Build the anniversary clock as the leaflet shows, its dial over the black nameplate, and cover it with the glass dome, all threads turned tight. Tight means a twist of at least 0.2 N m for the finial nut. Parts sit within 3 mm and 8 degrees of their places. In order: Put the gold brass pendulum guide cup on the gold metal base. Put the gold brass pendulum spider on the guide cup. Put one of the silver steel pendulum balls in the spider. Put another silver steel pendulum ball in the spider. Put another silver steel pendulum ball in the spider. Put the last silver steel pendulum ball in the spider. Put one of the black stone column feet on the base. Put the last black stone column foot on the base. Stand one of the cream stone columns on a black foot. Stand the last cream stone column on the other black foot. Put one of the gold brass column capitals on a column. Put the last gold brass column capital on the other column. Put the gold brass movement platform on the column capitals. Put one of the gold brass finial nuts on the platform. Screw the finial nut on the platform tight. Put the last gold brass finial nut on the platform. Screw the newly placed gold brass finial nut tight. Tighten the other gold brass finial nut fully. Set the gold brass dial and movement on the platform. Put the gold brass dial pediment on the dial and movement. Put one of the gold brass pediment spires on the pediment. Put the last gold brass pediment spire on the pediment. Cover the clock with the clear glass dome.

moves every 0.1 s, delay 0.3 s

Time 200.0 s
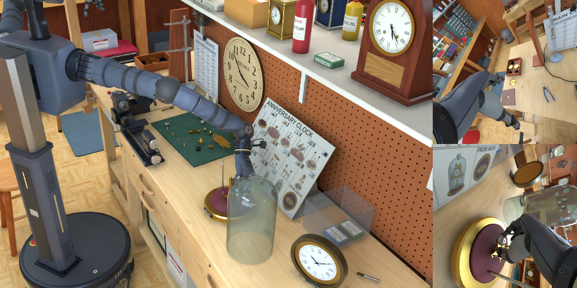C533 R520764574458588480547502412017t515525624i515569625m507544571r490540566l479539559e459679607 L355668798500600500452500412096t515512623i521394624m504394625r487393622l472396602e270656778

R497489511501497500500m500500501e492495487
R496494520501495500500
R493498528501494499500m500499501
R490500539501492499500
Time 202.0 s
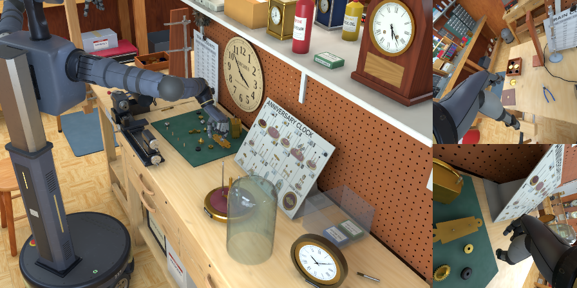C533 R500758660485595471592503462022t515521624i515573625m507543574r490540566l479539560e461680611 L355668798500600500452500412096t515512623i521394624m504394625r487393622l472396602e270656778

R486503552503488499500
R487503552503488499500
R487504552503488499500
R488503552503488499500
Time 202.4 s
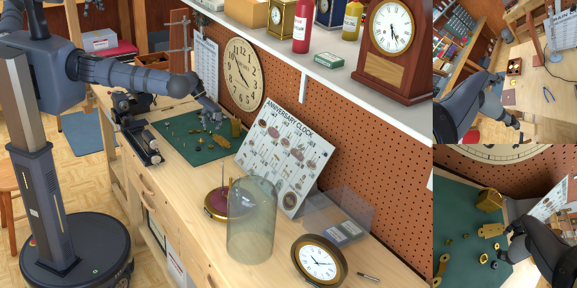C533 R495759684492596472598502479022t515521624i515573625m507543574r490540566l479539560e466684625 L355668798500600500452500412096t515512623i521394624m504394625r487393622l472396602e270656778

R487503552503488499500e502506537
R487503551503489499500
R488503548503489499500
R491502537502491500500
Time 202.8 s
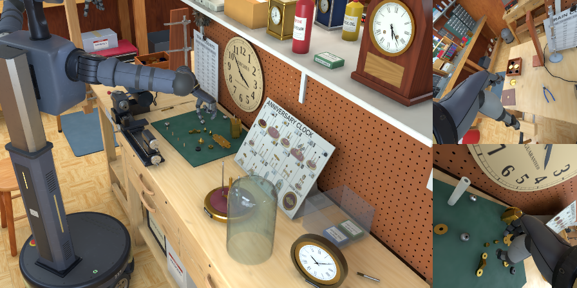C533 R489761707498597475600501498022t515521624i515573625m507543574r490540566l479539560e468689640 L355668798500600500452500412096t515512623i521394624m504394625r487393622l472396602e270656778

R494502524502494500500
R497506512
R498511503501498500500
R500513497
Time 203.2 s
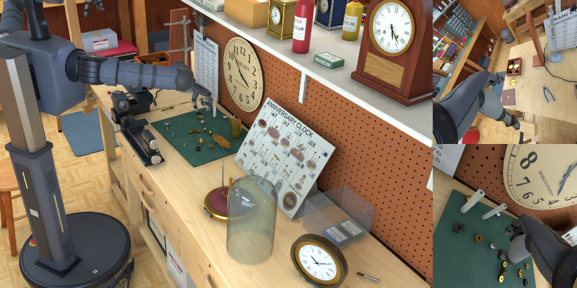C533 R485762726502598478599501512022t515521624i515573625m507543574r490540566l479539560e467692655 L355668798500600500452500412096t515512623i521394624m504394625r487393622l472396602e270656778

R501512495
R501507496
hold
hold
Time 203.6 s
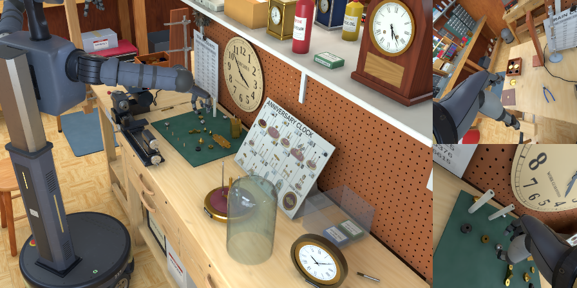C533 R484767727503598479599501515022t515521624i515573625m507543574r490540566l479539560e467694657 L355668798500600500452500412096t515512623i521394624m504394625r487393622l472396602e270656778

hold
R500501499497500499500
R500503499494500499500
R499506499490500498500
R499508498487500498500
